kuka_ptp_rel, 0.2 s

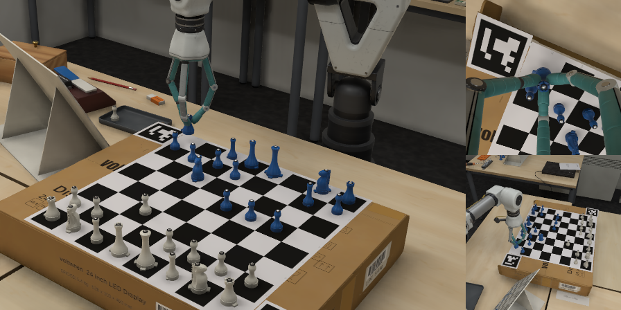R joints 116 61 -103 129 100 -88 -6, 495 -244 162, 0 0 -100, 30 95 0, 8, tips 0 -10 199, 9 6 199, -9 5 199. Torso joints 254. Base. Camera 1760 398 815, -82 -35 -46, -41 91 4

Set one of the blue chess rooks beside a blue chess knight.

PTP_REL {A1 0.51, A2 -0.45, A3 0.52, A4 -0.32, A5 0.95, A6 -0.49, A7 0.67}
GRIP(0.0)
